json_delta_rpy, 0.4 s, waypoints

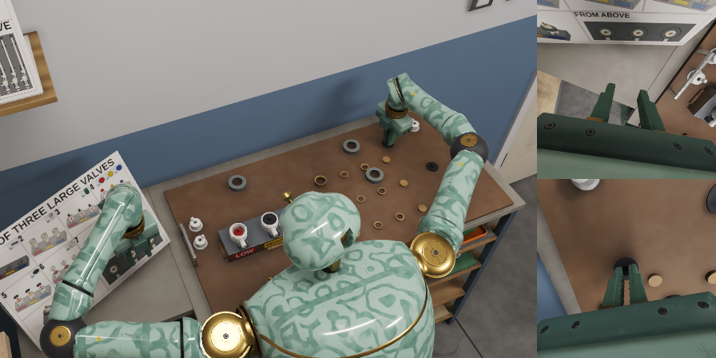R 606 -474 48, 1 0 -100, -99 -15 -1, 9. L 443 344 147, 0 0 -100, 22 -98 0, 35. Base. Camera -355 362 1348, 58 -26 -78, -40 -92 1

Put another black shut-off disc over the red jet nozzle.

{"right": {"position": {"x": -40.7, "y": 150.6, "z": 34.8}, "rotation": {"roll": 0.1, "pitch": 0.1, "yaw": 0.1}, "grip": 0.00}, "left": {"position": {"x": -0.1, "y": 0.3, "z": -0.1}}}
